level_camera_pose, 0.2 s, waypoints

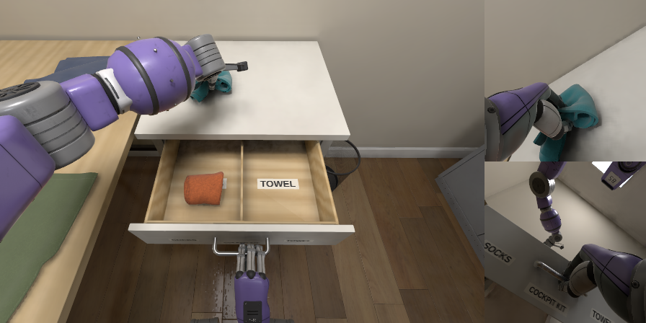R 6 518 111, 0 39 92, 0 -92 39, 0, tips 15 40 124, 21 48 125, 4 44 123, -13 48 121. L -96 415 555, -5 98 21, 23 21 -95, 6, tips 18 -40 122, 22 -62 126, 5 -60 125, -13 -55 122. Base. Head 0 56. Camera 1216, 0 83 56, 100 0 0
R502629278500539592500408539000t500500500i500500500m500500500r500500500 L476604389495598521523521405006t500500500i500500500m500500500r500500500 B500500500 E500500

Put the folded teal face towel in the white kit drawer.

Rt503528487i498478488m501495497r500498499 L476599389496598519522520404000t500474488i498523491m500511496 E499500
